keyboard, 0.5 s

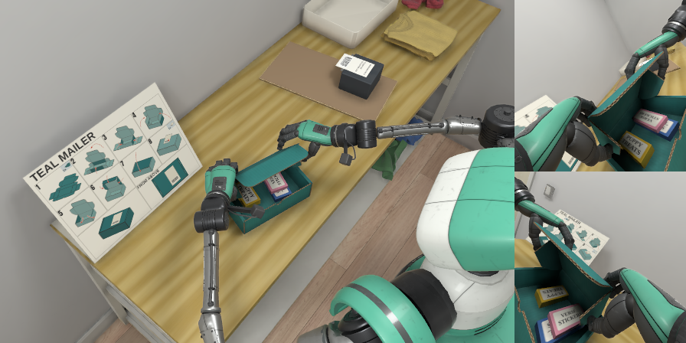R 108 1012 801, -49 87 3, -80 -47 38, 48, tips 16 16 124, 21 79 126, 4 78 125, -13 79 122, -27 81 109. L -49 1009 693, 15 87 47, 3 47 -88, 46, tips 15 -17 124, 21 -78 125, 5 -78 125, -12 -79 122, -27 -81 110. Base. Camera 1149, 1 81 59, 100 -1 0

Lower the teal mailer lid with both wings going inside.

R> d4 f26 s7 k1 q1 l5 x1 thumb 0 0 1 L> d6 f25 s7 k3 e3 thumb 0 1 0
